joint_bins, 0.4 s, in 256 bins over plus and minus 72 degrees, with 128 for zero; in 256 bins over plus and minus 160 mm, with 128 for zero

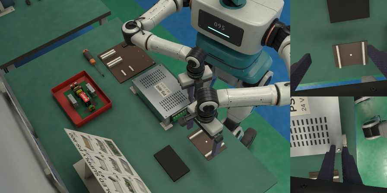R joints 87 9 -84 108 -91 96 37, 338 25 84, 0 0 -100, -87 49 0, 15. L joints 111 34 -103 83 -73 91 -148, 519 191 167, 0 0 -100, -26 -97 0, 128. Torso joints 301. Base. Camera 1035 475 1267, -40 -43 -81, -65 75 -8

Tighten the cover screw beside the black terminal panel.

128 128 128 128 128 127 36 29 128 128 128 128 128 128 128 255 128 128 128 128
